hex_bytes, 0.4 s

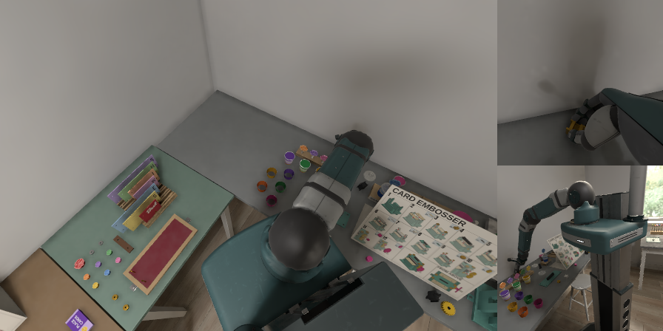R 483 992 699, -23 87 44, 95 11 29, 14, tips 15 33 123, 24 62 125, 6 62 125. Base. Head -28 58. Camera 1865, 0 85 53, 100 0 0

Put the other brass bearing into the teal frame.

86E7EC732800800800FFD8008008008008008008047F37F5800800800800800
